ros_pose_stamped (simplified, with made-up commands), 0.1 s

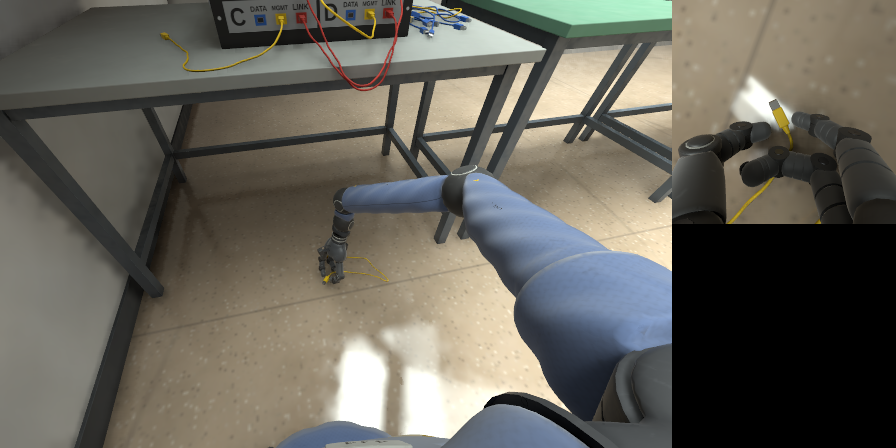R 782 -150 19, -20 27 -94, 95 28 -12, 2, tips 0 -27 169, 15 19 177, -15 -25 119. Base. Head -14 46. Camera 133 -22 1021, 67 -16 -73, -24 -97 0
pose: {position: {x: 0.7821, y: -0.1500, z: 0.0188}, orientation: {x: -0.596, y: -0.784, z: -0.046, w: 0.164}}
gripper: {position: 0.0018}
thumb: {thumb_x: 0.0000, thumb_y: -0.0275, thumb_z: 0.1689}
index: {index_x: 0.0152, index_y: 0.0188, index_z: 0.1769}
middle: {middle_x: -0.0152, middle_y: -0.0251, middle_z: 0.1187}
base: {forward: 0.0000, left: 0.0000, turn_left: 0.000}
head: {pan: -0.239, tilt: 0.806}

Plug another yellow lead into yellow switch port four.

pose: {position: {x: 0.7801, y: -0.1506, z: 0.0193}, orientation: {x: -0.596, y: -0.784, z: -0.043, w: 0.165}}
gripper: {position: 0.0040}
thumb: {thumb_x: 0.0000, thumb_y: -0.0273, thumb_z: 0.1685}
index: {index_x: 0.0152, index_y: 0.0226, index_z: 0.1793}
middle: {middle_x: -0.0152, middle_y: -0.0252, middle_z: 0.1187}
head: {pan: -0.238, tilt: 0.806}
